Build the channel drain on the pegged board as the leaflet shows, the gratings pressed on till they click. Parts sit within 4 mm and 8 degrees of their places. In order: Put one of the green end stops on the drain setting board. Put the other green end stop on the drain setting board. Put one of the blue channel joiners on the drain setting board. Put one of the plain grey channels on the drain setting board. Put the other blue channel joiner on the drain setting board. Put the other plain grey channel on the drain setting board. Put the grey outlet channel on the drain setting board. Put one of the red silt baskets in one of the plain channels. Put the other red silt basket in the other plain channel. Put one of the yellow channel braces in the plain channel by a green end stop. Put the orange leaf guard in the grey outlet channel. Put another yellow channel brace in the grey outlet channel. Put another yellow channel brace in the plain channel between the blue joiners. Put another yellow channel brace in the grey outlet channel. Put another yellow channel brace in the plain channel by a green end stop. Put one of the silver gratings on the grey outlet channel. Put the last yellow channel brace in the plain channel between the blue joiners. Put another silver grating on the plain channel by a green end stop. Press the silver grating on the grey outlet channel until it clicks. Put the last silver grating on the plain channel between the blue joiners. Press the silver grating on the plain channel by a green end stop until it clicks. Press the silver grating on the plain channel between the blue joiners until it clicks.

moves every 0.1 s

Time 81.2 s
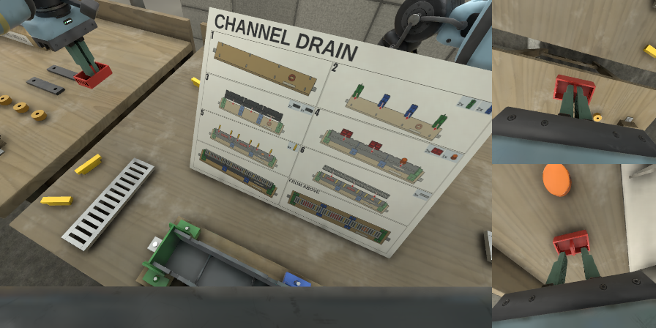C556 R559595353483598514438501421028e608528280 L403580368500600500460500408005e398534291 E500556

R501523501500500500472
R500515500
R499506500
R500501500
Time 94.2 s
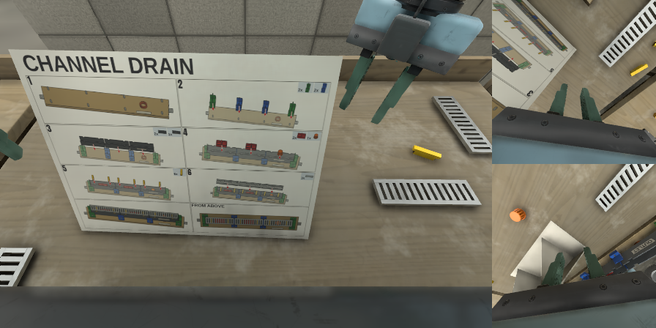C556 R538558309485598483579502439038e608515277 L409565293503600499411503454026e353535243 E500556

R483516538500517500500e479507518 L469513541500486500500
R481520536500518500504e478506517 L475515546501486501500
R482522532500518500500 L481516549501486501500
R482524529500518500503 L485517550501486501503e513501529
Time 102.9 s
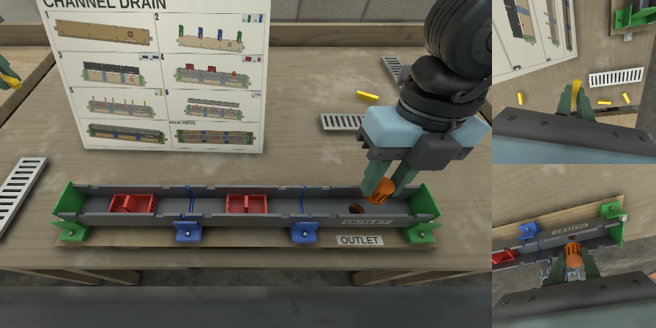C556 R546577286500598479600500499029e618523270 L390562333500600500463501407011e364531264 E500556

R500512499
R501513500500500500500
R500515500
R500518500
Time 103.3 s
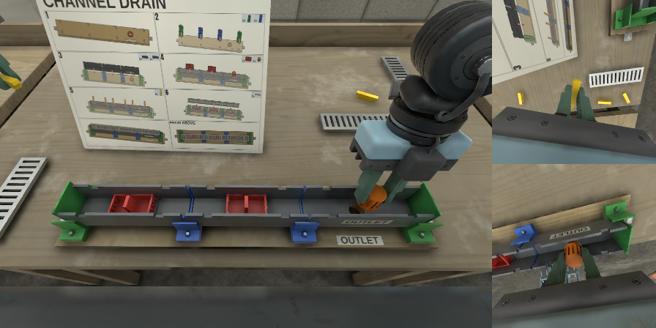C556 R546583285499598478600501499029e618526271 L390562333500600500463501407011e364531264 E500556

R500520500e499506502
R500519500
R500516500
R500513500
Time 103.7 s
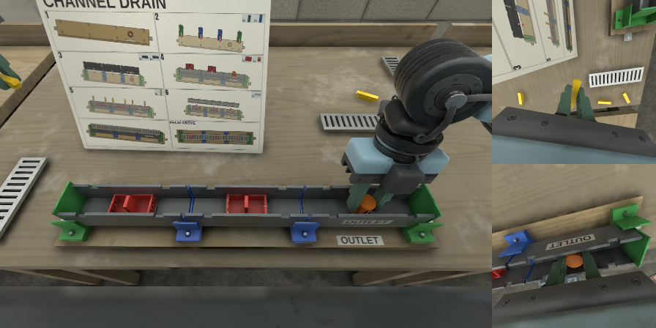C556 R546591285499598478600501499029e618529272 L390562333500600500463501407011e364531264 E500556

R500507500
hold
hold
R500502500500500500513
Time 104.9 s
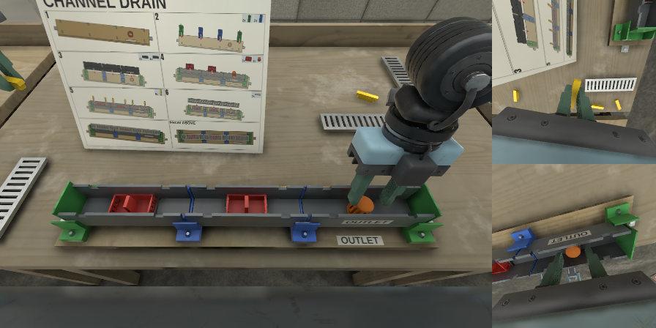C556 R547584287499598480600501496042e619527270 L395561329500600501477501403011e364531263 E500556

R518487517503513500500e512495485 L526501486500481500500
R522495521504516499500e513497484 L525503486500481499500
R524499523504518499500 L525504485499481499500
R524501523504518499500 L524504485499481500500
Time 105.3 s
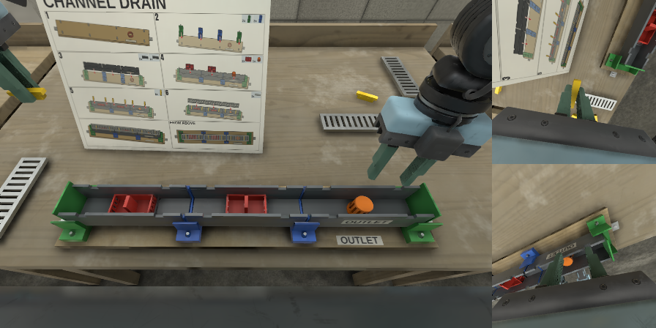C556 R556580295495599485596501473042e624526264 L406562323500600501506501400011e364531263 E500556

R524502522504518498500 L525505485500481500500
R525503523504518498500 L525505485500481499500
R525503523504518498500 L524506486500481499500e503498503
R524503522504518497497 L525506486500481500500e503495503
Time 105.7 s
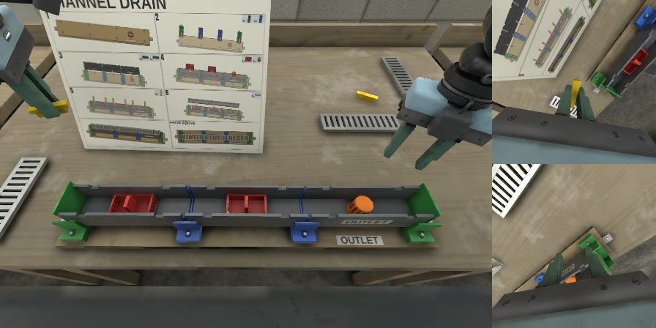C556 R567581305494600492585501448042e628528259 L417565316500600501534500406011e365531264 E500556

R524503522504517497500 L525505486500481500500e504496505
R525503522504518497500 L524506486500480499500e506499507
R525503522504518497500 L524506485499480499500
R525504522503518496500 L524506485499481500500
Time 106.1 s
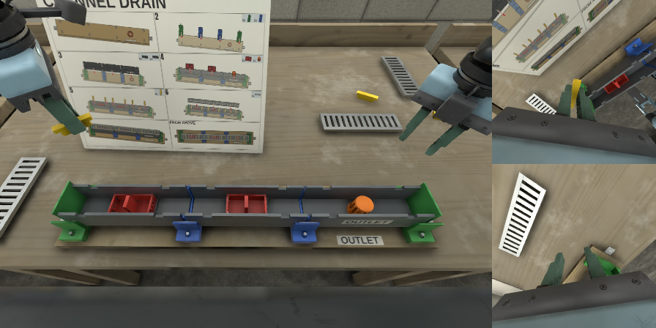C556 R578582314498600499568501427039e629528257 L428567310500600500560500420011e367530267 E500556

R525503523503518496500e499497501 L525505486500481500500
R524503522503517496500 L525506486500481499500
R524503522503517496500 L524506486500481499500
R525504521502518496500 L524506485500481500500
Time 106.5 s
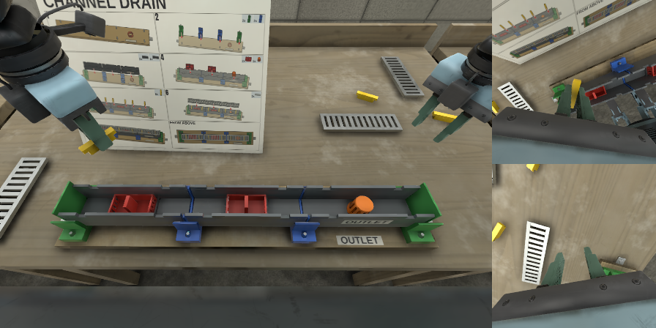C556 R589584324504600503546501411039e628528258 L439570303500600500581500441011e370530271 E500556

R526503521502518496500 L524506485500481500500
R526503521502518496500 L525506486500481499500
R524503521501517496500 L524507486500481499500
R525503521501517495500 L524507485499481500500
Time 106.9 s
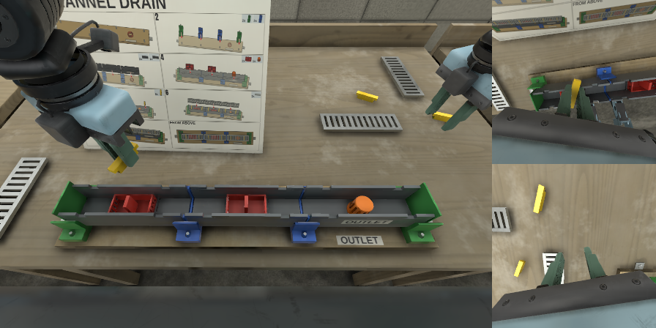C556 R600585333510599502520500402039e626529262 L449572297500600501594500466011e376529276 E500556

R525503521501518495500 L524508486499480500500e516494513
R525503521501518495500 L523508487500481499500
R525504521500517495500 L520507489501484499500
R525505520500517495497 L515506491500488500500
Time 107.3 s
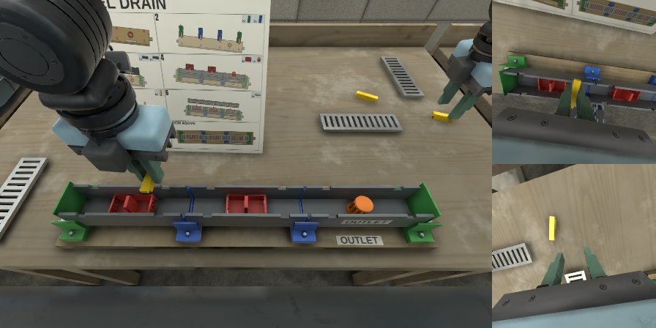C556 R612587343517598499493500400039e620529269 L459576291500600500600500493011e383527282 E500556

R525506520500518496500 L509504495500493500500
R523506519500517496500
R519506516500514496500 L500500499
R515505513500511497500
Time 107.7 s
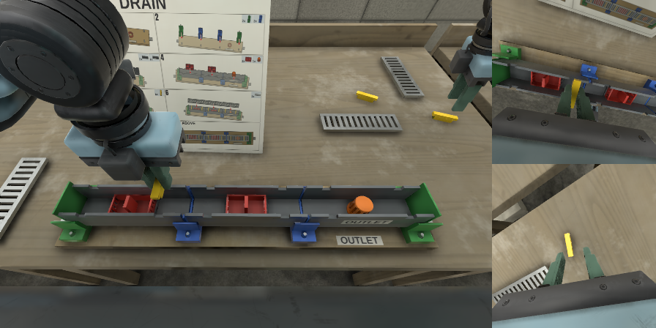C556 R622590351522597493468500405036e612531278 L462577290500600500600500500011e385527283 E500556

R508504507500507498500 L500500500
R503502502
R501500500
hold
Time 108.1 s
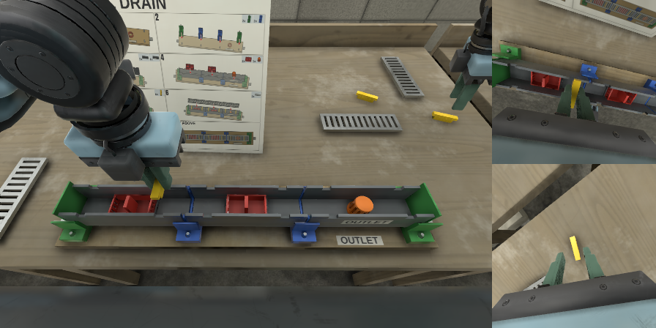C556 R624591352523597491462501407036e609533281 L462577290500600500600500499011e385527283 E500556

hold
hold
R502513498499498500500 L498505495499499500500
R504525497499497499500 L496511490
R504528498 L497513492
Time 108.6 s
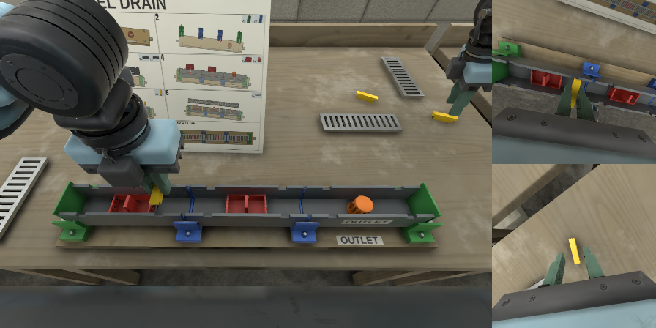C556 R625596352524597491464500407036e609535280 L461579288500600500600500500011e384529283 E500556

R502524498500499500473 L499512496
R501516499 L500512499
L500512500
R500501501 L500512500
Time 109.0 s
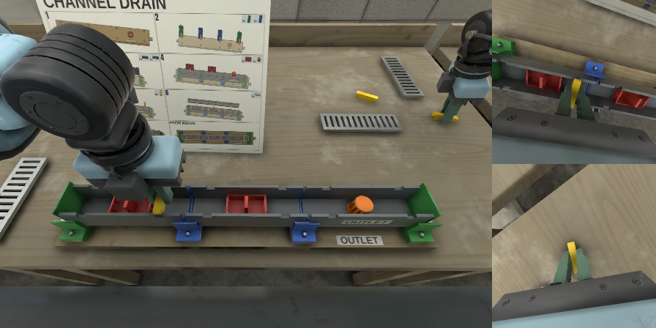C556 R626603351524597491465500406012e609538280 L460585287500600500600500500011e384532283 E500556

L500511500
L500507500
R500501500500500500496
hold
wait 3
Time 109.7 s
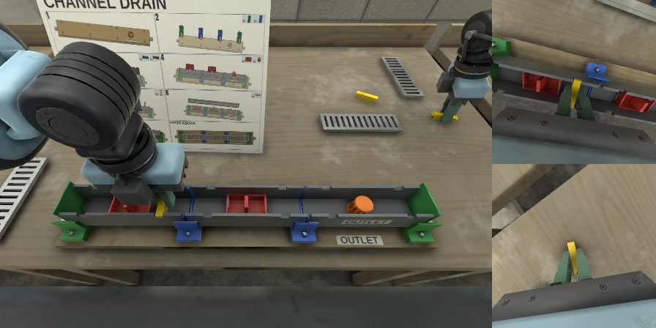C556 R626603351524597491465500406011e609538280 L460588287500600500600500500011e384534283 E500556

L500501500499500500513
hold
hold
hold
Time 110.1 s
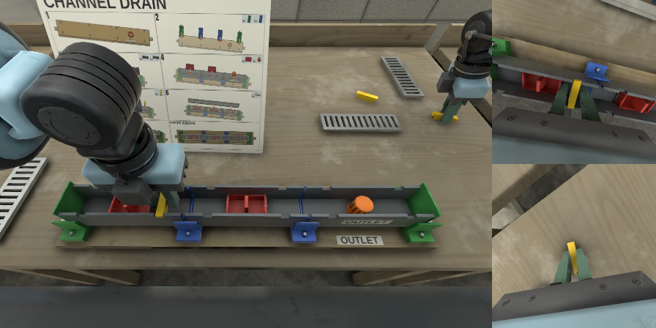C556 R626603351524597491465500406011e609538280 L460588287500600499600500500024e384534283 E500556

R497496497500502500500e502492498 L498494500
R493487491500504500500e508487494 L495482500500501500500
R485481483500508500500 L483478500501505500500
R477481473500513500500 L464483499501510500500
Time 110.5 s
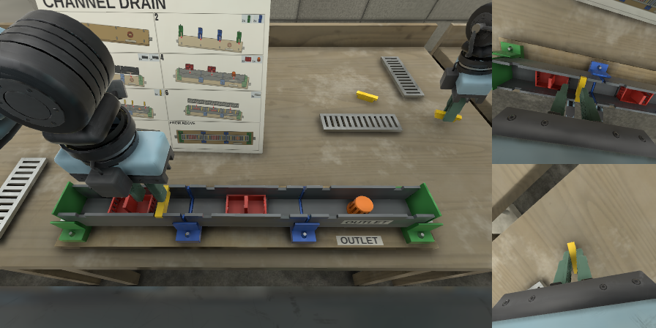C556 R622599347524597490459501409011e613534277 L457582287500600499600500497024e380531280 E500556

R471483466499517500500 L451490498500514500503e458500461
R468484463499518500500 L448494498500515500500e459503456
R468486463500518500500 L448497498500515501504e463506453
R469487464500518501500 L448499498499515501500
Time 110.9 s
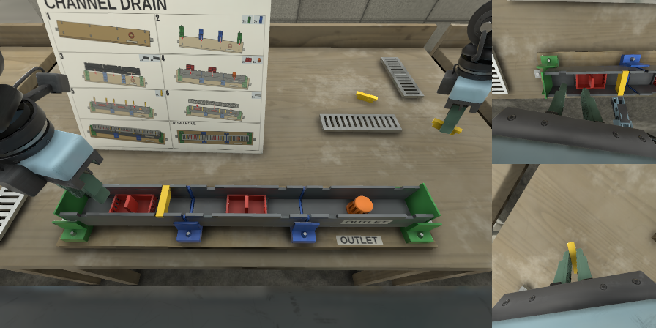C556 R607592330520597484435501424011e621530269 L432579286500600500596500473028e362533261 E500556

R468485464499518501500 L448500498499516501500
R468486464499518500500 L447501498500516500500
R468486464499519500500 L447500498500515500500
R468486464499519500500 L448500498500515501500
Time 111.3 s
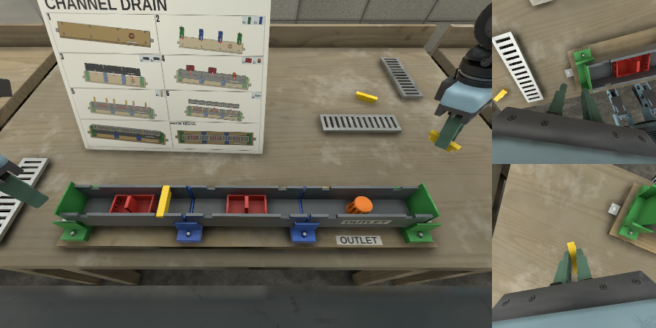C556 R595587317515597479418501442011e625528262 L412579285501600499589499454028e352537239 E500556

R468486464500518500500 L448500498500516501503
R468486464500518501500 L448500498500515500500
R468486464499518501500 L448500498500515500500e496506465
R467487465499518500500e502492494 L448501498500516501500e497506470
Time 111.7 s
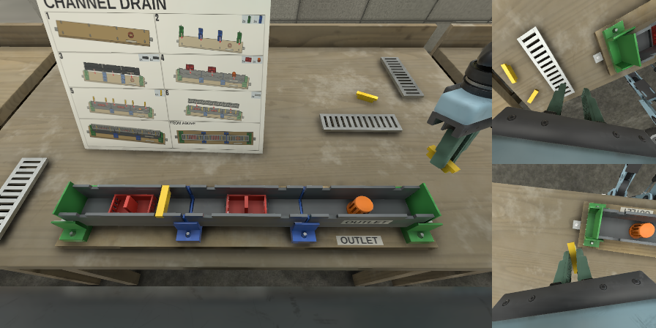C556 R579579299508597476405501469011e628526258 L386579284501600499574499433031e348538221 E500556

R467489465499518500500e501490495 L448502498500516501503e499505474
R467490465500518501500 L449505499500515501500e499503477
R471495468500516501500 L451512499500515501500e500503481
R476500474499514500500 L452519499500516500500e501502484
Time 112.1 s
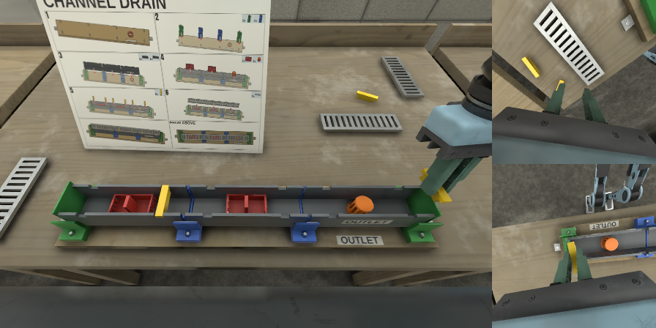C556 R567576286503597475400500491011e628522256 L366581284500600499559499419034e348540210 E500556

R483502483499509500500 L459523498500514500500e501502488
R491502492500504501500 L470524499500512501500e500501492
R497501497500502501500 L482518500500508501503e500501496
L492508500
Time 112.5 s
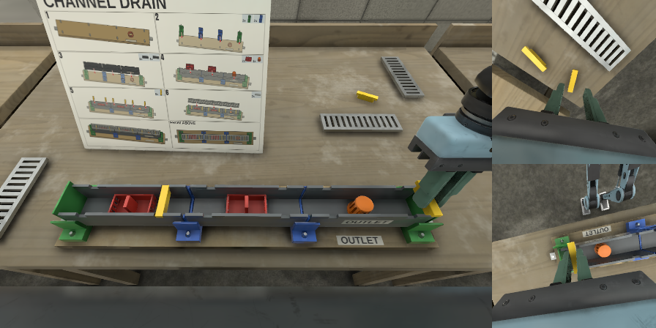C556 R562577281500597474400500501011e628522256 L352591283500600499543499410037e349540207 E500556

L499502500500501500500
hold
hold
hold
R498505506 L501513502501500500500
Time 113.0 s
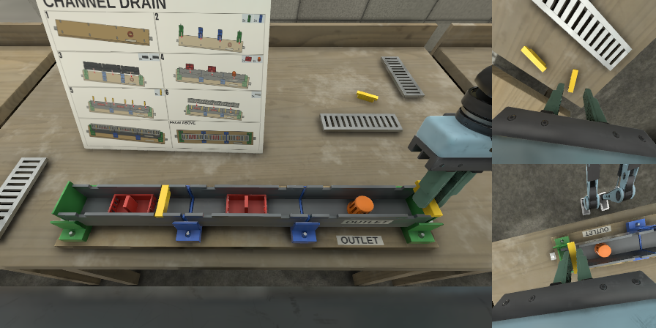C556 R562577281500597474400500501011e628522256 L352591283500600499543499410037e349540207 E500556

R496510511 L501525503
R496513509501499501500 L501528503
R498512504 L501523502501500500471
R500512501500500500500 L501514500
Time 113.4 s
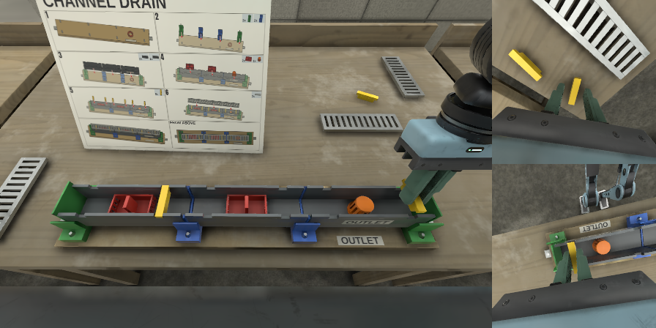C556 R561581284499597475400499500011e627524258 L353602284500600500543500410030e349540207 E500556

R500512500 L500506499
R500512500
R500511500
R500507500
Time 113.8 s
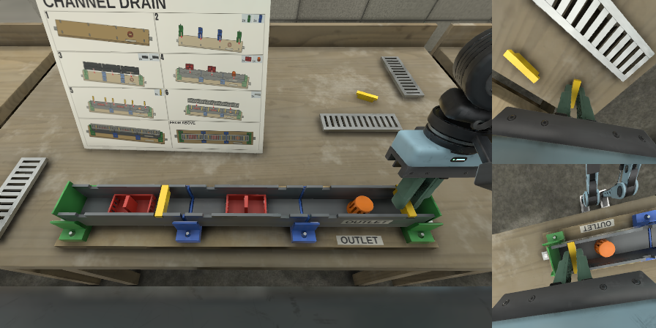C556 R561587285499597475400499500011e627526260 L353603284500600501543500410011e349540207 E500556

L500501500500500500496
hold
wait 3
R500501500500500500513
hold
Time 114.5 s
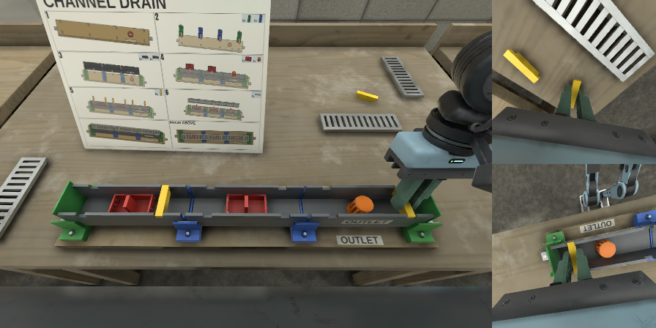C556 R561587285499597475400499500014e627526260 L353603284500600501543501410011e349540207 E500556

hold
hold
R500493502501500500500 L501493500500499500500
R501482505501499500500 L504480501500497500500
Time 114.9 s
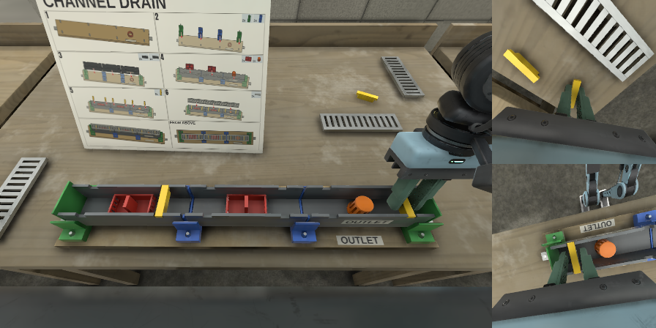C556 R561586285499597475400499500024e627526259 L353602284500600500543500410011e349540207 E500556

R504479516503495500500 L509465501500493500500
R508484533505488500500e493490507 L516456501500490500500
R510491544507485501503 L524455502499489500500
R510495548507484501500 L533459503499488500500
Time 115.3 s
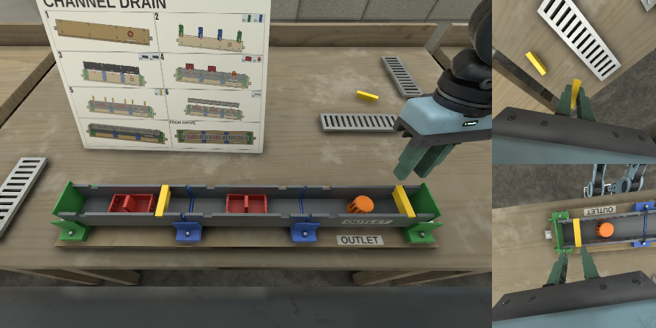C556 R564579297502598482401499485027e625522262 L360585284500600501555501416011e349540209 E500556

R510498548508483502500 L540467503500488500500
R510499548508483503500 L546476503500488499500
R510500548508484503503e492500510 L550485502500488499500
R510500549508484503500e491500511 L553493503500487500500
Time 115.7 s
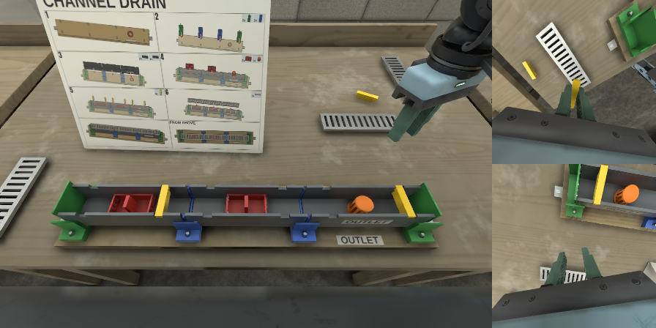C556 R569578318501600493408499461030e621523267 L379573285500600501569501428011e348538218 E500556

R509500548508483503500e490502512 L554499503500487499500
R509502548507483504500e489504513 L555501503500488499500
R509501548507484505500e488504513 L554500504500488499500e508493540
R509501549507484505500 L554500504500487499500e511490544
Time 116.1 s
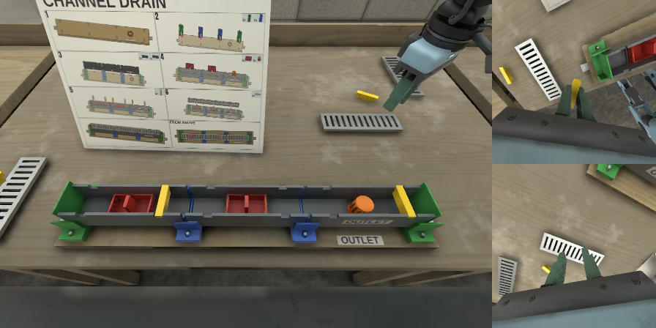C556 R573578337497600502419499442030e616524272 L400573286499600501580501440011e350536234 E500556

R508504548507484505504 L554500504500487499500e514491546
R507508547506483506500 L554501503500488499500e519490548
R507513544506484506500 L553500503500488499500
R507518541506484506500 L552500503500488499500
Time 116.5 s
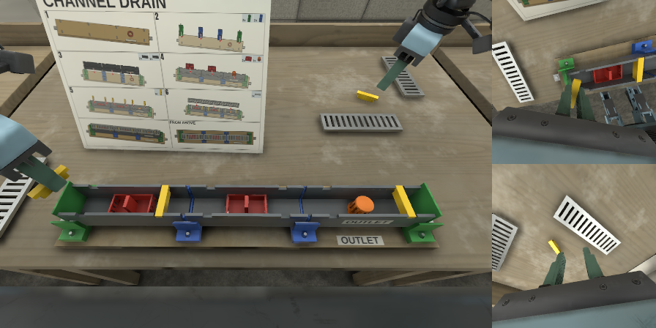C556 R577581359486599510438499422034e608529281 L427573288500600501591501458011e359532255 E500556

R506521536505485506500 L552500503500488499500
R503523528504488506500 L553500503500488499500e538489546
R502518518503492504503 L553500503500488499500e542489543
R501509508 L553501503500487500500e545489540
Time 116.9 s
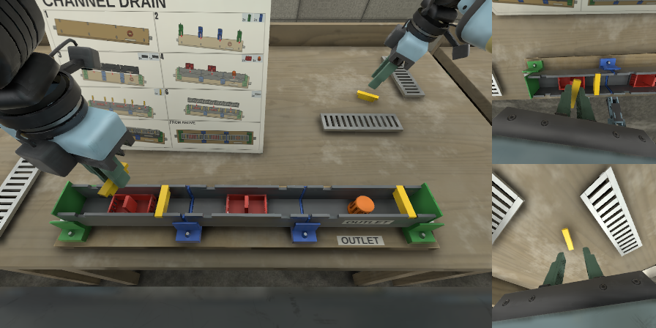C556 R579590371477597512453499412037e597536288 L450573289500600500597500475011e375527275 E500556

R500502502501499500500 L554502503500487499500e548491536
L553504503500488499500e547494531
L548506503501489499500e546496525
L539508503501491500500e536497518
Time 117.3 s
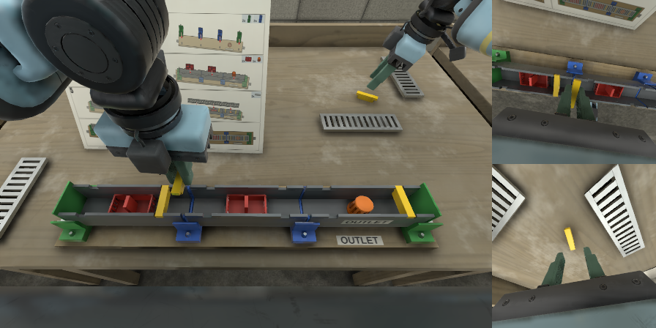C556 R579590372477596512454500411037e596537289 L473575290500600500600500494011e396524289 E500556

L526507502500494499500
L514503501500496499500
L504501500
L501501500
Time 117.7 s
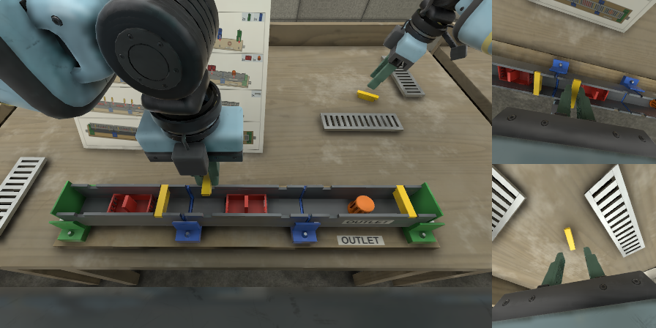C556 R579590372477596512454500411037e597536288 L480576291500600500600500500011e403523292 E500556

hold
L500500500
hold
hold
R503513501 L498505492499501500500
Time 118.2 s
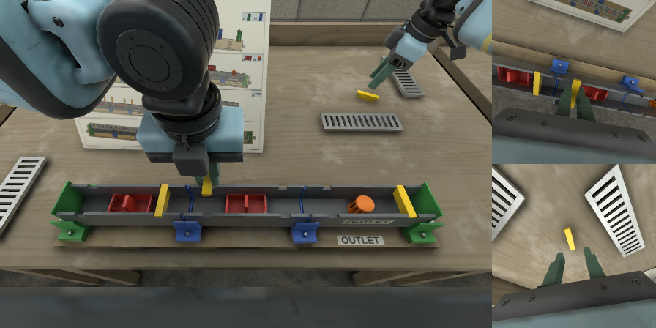C556 R579590372477596512454500411037e597536288 L480576291500600500600500500011e403524292 E500556

R505525501500501500500 L497510486
R504529501 L498513489
R502524501501501499471 L500512495
R501515501 L500512498
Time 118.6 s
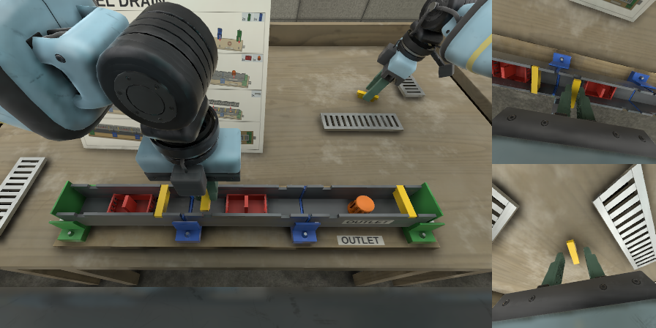C556 R581600372477596513453500412037e596542289 L480580286500600500600500499011e403526292 E500556

R501506500500500500500 L500512500
L500512500
L500512500
L500507500
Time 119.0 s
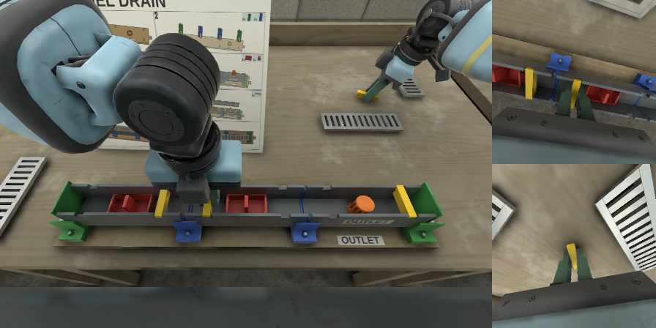C556 R581602372477597513453501412011e596543289 L480586286500600499600500500011e403529293 E500556

R500500500500500500496 L500502500
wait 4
L500501500500500500513
hold
hold
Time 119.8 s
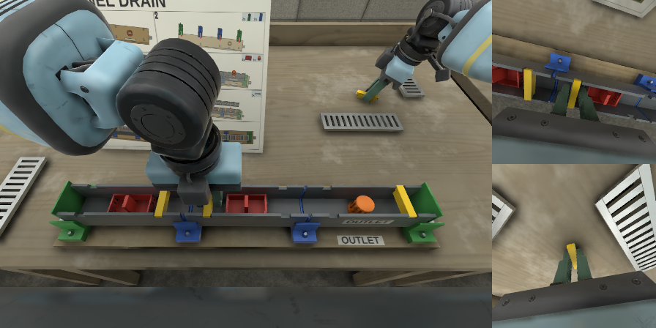C556 R581602372477597513453501412011e596543289 L480587286500600499600500500020e403530293 E500556

hold
R498496497500498500500 L498494501
R496488493500495500500 L495482501
R492484486500491500500 L483478502499501500500
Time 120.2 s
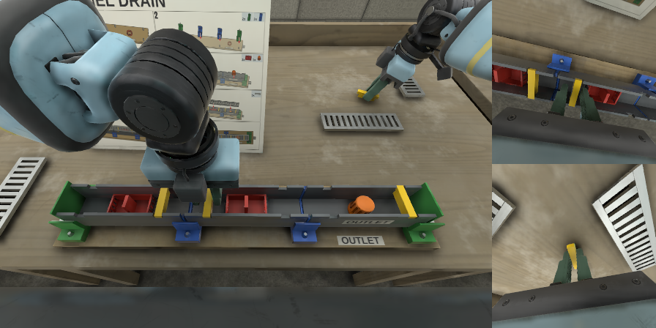C556 R580601371477597512455501411011e598541288 L479585286500600499600500499024e402528292 E500556

R487486478500485500500 L465483505498502501500e466493483
R484489474500482500500 L452490507497502501503e454498475
R483489473499481500500 L448495507497502500500e453504471
R484492472499481500500 L448498507497503500500e455506468
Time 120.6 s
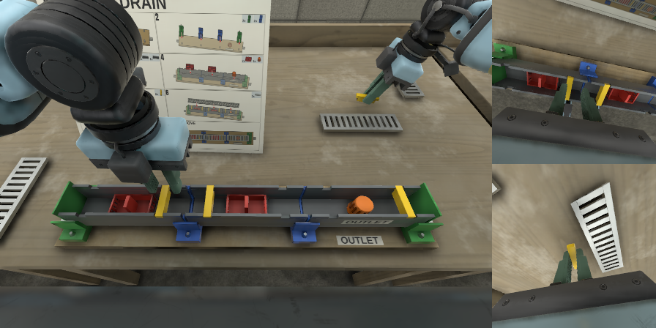C556 R574595361475597506480501402011e606538283 L460579289500600496600500496027e384528283 E500556

R484490472499481501500 L448498507497503501500e460507467
R484490473499481501500 L448500507497502501500e464509466
R484491473499481500500 L448500508497502501500e469508466
R484491473500481500500 L449499508497502501500e473504466
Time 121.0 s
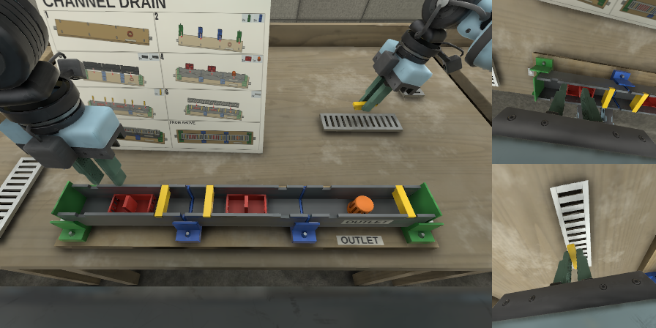C556 R567591350474597499505501400011e611536279 L440578292500600492600500493027e367531267 E500556

R485492472500481500500 L449500507497502501503
R485491473499481500500 L449500507497502501500
R485491473499481500500 L448500507497503501500
R485491473500481500500 L448500507497503501500
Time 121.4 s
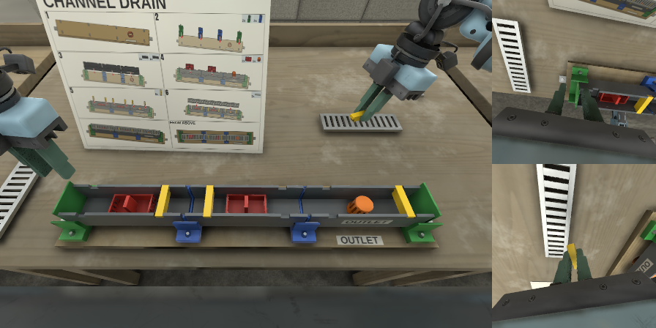C556 R560587337476597491537500407011e613535277 L414578296499599487599500489030e358534253 E500556

R485492473500481500500e502494498 L449500507497502501500
R485492473499481500500e501492498 L450500507497502501500
R485491473499481500500 L449500508498503501503
R485491473499481500500 L448500508498503501500
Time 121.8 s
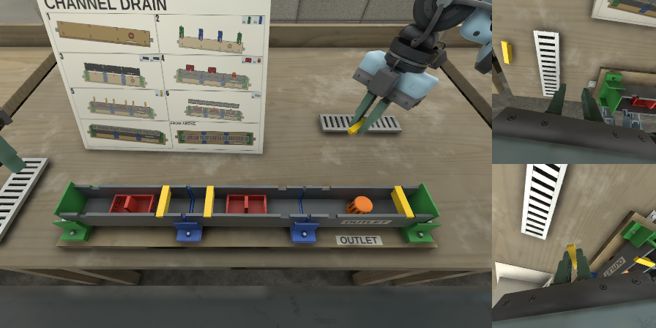C556 R553584325480597485563500422011e614533276 L392579299498598483599500485033e353536244 E500556

R485492473499481500500 L448501507497502501500
R485491474500481500500 L449502507497502501500
R485491473500481500500 L449505508497502501500
R485492473499482500500 L451511508498503501500
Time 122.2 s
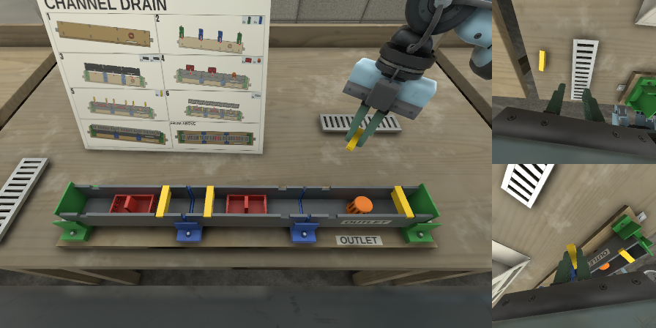C556 R546580313486597480582500443011e613532277 L369580303497597478598499482033e352537241 E500556

R485492474499481500500 L453518507498503502503
R485492474500481500500 L459522506498502502500
R485493473500481500500e493493505 L470523506498502501500
R485495473499481500500e491494506 L482518504499502501500
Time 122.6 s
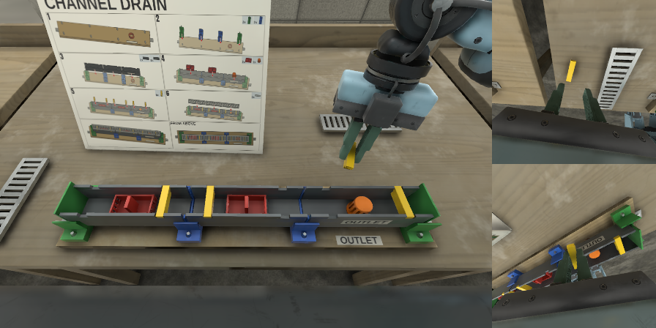C556 R539577301493597476595500470011e611530279 L351589305495597474598499479036e353539242 E500556

R485497473499482500500e490496506 L493509502e500500503
R486500475500483500500e491498507 Le500497501
R489501481500486501500e491498506
R493503487499491500500
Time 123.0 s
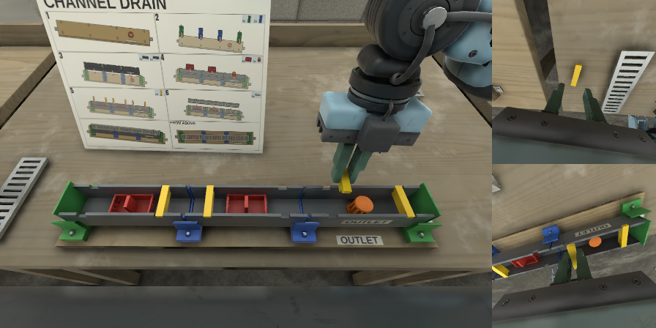C556 R533576291499597475600500495011e606528282 L349591305494597475598500478036e353539242 E500556

R497502494500496500500 L500501501
R499501498
R500500500500500500500
R500500500
hold
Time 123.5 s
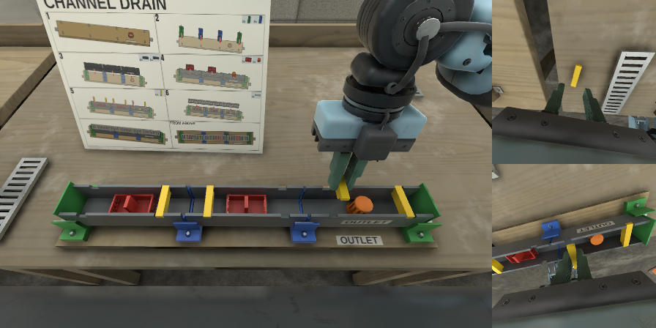C556 R532577289500597475600500499011e606528282 L349591305494597475598500478036e353539242 E500556

hold
hold
R497505495500499501500 L500512501
R494511491 L500524501
R495513493 L501528501
